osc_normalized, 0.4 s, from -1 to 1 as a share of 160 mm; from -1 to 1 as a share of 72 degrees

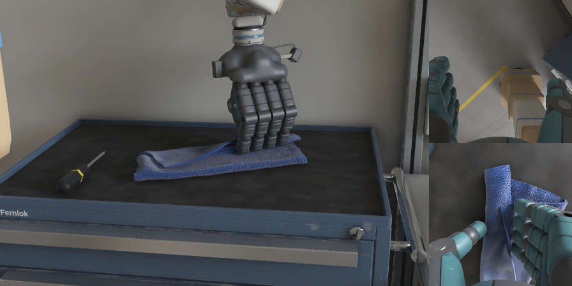R 328 -750 35, -9 0 -100, -98 17 9, 45, tips 0 -38 181, 43 33 184, 14 33 184, -14 33 184, -43 33 184. L 652 241 98, 0 0 -100, 0 -100 0, 156, tips 0 97 180, 43 -93 183, 14 -93 183, -14 -93 183, -43 -93 183. Camera -586 -41 407, 79 -53 -32, -56 -82 -3

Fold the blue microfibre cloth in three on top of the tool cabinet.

[0.027, -0.006, 0.003, 0.000, 0.000, 0.000, 0.63, 0.000, 0.038, 0.000, 0.000, -0.036, 0.000, 0.000, -0.036, 0.000, 0.000, -0.036, 0.000, 0.000, -0.036, 0.000, 0.000, 0.000, 0.000, 0.000, 0.000, 0.000, -1.00, 0.000, 0.000, 0.000, 0.000, 0.000, 0.000, 0.000, 0.000, 0.000, 0.000, 0.000, 0.000, 0.000, 0.000, 0.000]
